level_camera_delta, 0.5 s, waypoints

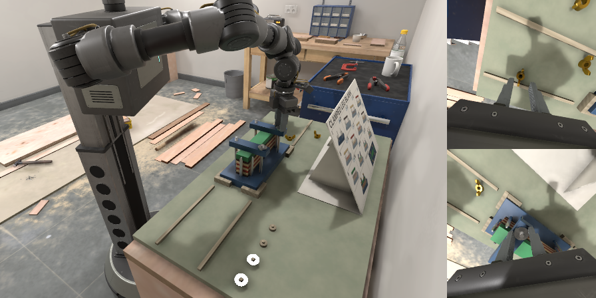R 195 438 829, 0 100 0, 30 0 -95, 29. L 276 521 1121, 0 100 0, -42 0 -91, 32. Base. Camera 600, -1 54 84, 100 2 0

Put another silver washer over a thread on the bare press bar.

R500495500500500500512 L500500500 B500500500
